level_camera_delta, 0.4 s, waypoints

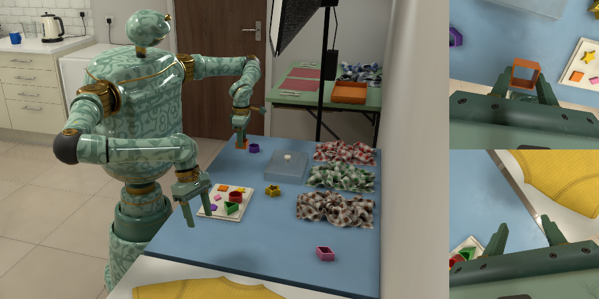R -86 704 1040, 20 97 -16, -66 1 -75, 61. L 54 721 1601, 1 100 0, -29 0 -96, 43. Base. Camera 1638, -1 43 90, 100 2 0

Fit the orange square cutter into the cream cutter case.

R500500500 L440544361499501500497 B500500500
